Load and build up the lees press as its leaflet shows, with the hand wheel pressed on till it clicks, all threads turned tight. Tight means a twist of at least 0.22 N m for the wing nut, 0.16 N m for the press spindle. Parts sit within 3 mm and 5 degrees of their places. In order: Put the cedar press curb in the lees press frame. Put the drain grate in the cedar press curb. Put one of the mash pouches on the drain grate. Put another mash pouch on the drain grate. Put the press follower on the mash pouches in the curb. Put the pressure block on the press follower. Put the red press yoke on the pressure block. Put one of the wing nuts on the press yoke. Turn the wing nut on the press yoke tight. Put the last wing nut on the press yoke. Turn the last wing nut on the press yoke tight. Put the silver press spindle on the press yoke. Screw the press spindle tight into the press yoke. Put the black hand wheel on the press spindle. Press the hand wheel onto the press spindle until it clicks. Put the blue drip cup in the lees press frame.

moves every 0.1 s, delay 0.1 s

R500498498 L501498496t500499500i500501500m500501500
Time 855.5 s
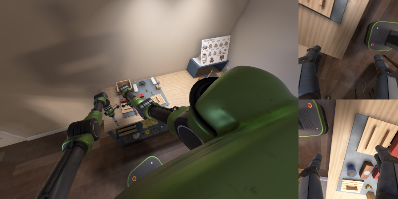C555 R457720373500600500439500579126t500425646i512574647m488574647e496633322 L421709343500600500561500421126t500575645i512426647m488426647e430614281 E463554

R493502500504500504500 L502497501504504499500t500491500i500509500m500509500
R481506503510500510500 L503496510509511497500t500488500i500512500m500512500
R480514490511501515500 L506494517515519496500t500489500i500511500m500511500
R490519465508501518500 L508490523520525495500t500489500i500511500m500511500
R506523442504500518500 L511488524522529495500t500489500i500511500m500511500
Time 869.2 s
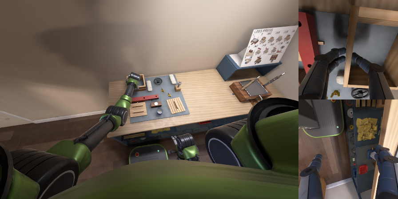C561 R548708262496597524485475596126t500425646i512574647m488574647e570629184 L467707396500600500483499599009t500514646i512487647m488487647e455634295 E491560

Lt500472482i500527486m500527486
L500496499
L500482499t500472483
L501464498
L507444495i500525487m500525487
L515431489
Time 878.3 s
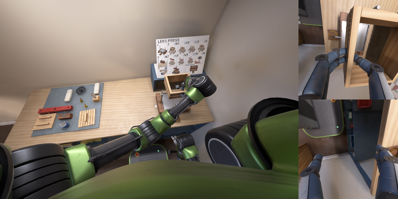C561 R548708262496597524485475596126t500425646i512574647m488574647e570629184 L556648340497599515486485598006t500513645i512490646m488490646e496632270 E491560

L499566499
L499564499
L499553499
L499539499
L499522499
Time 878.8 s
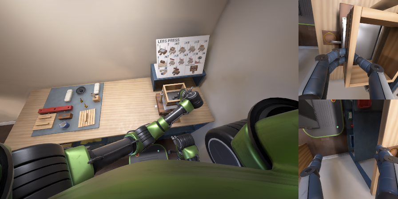C561 R548708262496597524485475596126t500425646i512574647m488574647e570629184 L555677340497599516486484598006t500513645i512490646m488490646e490639266 E491560

hold
hold
Lt500469479i500522490m500522490
hold
hold
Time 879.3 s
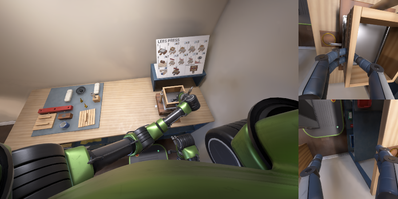C561 R548708262496597524485475596126t500425646i512574647m488574647e570629184 L555683340497599516486484598006t500513645i512490646m488490646e489639265 E491560

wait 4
L499500500500499500500
L499503500499499501500
L499509499
L499515499
L499517498500500500500
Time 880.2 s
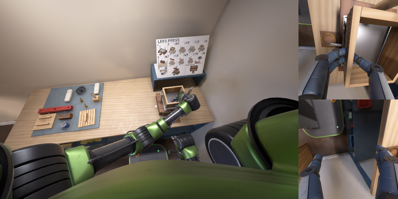C561 R548708262496597524485475596126t500425646i512574647m488574647e570629184 L555684341496599515485485598006t500513644i512490646m488490646e490639266 E491560

L499515498
L499509498
hold
hold
hold
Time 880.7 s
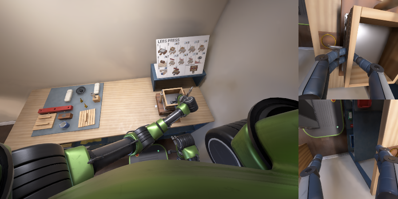C561 R548708262496597524485475596126t500425646i512574647m488574647e570629184 L555690340496599514485486598006t500513644i512490646m488490646e489639265 E491560

L499499500500500500500t500476486i500517493m500517493
Lt500491496i500506498m500506498
Lt500501500i500499500m500499500
Lt500502500i500498500m500498500
Lt500502500i500497500m500497500
Lt500503500i500496500m500496500
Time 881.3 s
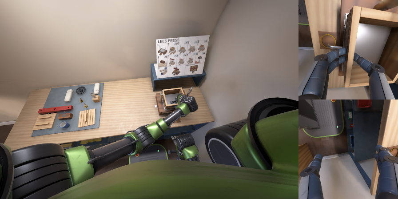C561 R548708262496597524485475596126t500425646i512574647m488574647e570629184 L555690340496599514485486598010t500515645i512488647m488488647e490639266 E491560

Lt500507500i500492500m500492500
hold
Lt500503500
hold
hold
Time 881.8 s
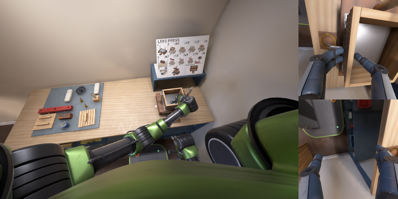C561 R548708262496597524485475596126t500425646i512574647m488574647e570629184 L555690340496599514485486598025t500522645i512480647m488480647e490639266 E491560

hold
L499484499t500507500i500492500m500492500
L499466499
L499444499i500494500m500494500
L499431499
L498422499
